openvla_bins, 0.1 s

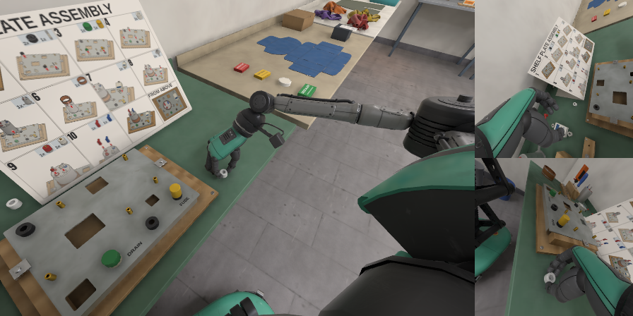R -40 38 576, -7 66 75, -90 28 -33, 15, tips 14 30 124, 24 59 126, 6 60 125, -10 41 63, -21 39 56. L -480 13 131, -8 68 73, 18 73 -66, 35, tips 15 -22 125, 24 -72 126, 7 -72 126, -10 -41 66, -21 -39 60. Base. Head -31 42. Camera 479, 7 -66 -75

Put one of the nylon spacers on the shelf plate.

128 128 128 128 128 128 0 128 127 128 128 128 128 128 128 128 128 128 128 128 128 127 128 128 128 128 128 128 93 128 128 128 128 128 128 128 128 128 128 128 128 128 128 128 128 128 128 128 128
